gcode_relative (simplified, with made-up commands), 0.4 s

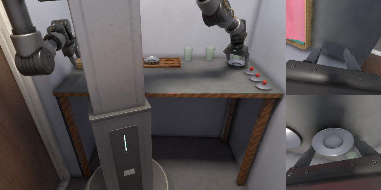R 244 -815 25, 13 -32 -94, 92 39 0, 107. L 397 149 132, 32 -12 -94, -88 34 -34, 61. Base. Camera -698 55 511, 83 -21 -52, -28 -96 -5

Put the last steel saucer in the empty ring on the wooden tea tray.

T1 G91 G1 X-2.3 Y13.2 Z32.9 A0.0 B0.0 C0.0 S96.9
